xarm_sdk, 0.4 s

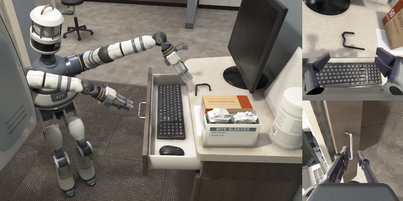R 460 227 90, 29 73 -62, -38 -51 -78, 25. L 555 522 218, 49 41 -77, 79 -59 19, 117. Camera 1421 -287 949, -66 45 -60, 56 83 0
right.set_servo_cartesian([459.9, 227.1, 90.4, -128.6, 7.2, -27.7])
right.set_gripper_position(176)
left.set_servo_cartesian([554.7, 522.1, 217.9, 166.3, -37.8, 61.8])
left.set_gripper_position(829)

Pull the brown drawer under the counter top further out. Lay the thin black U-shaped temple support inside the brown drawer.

right.set_servo_cartesian([463.5, 234.3, 86.4, -127.7, 6.1, -28.1])
left.set_servo_cartesian([581.9, 537.1, 210.9, 173.2, -43.8, 51.0])
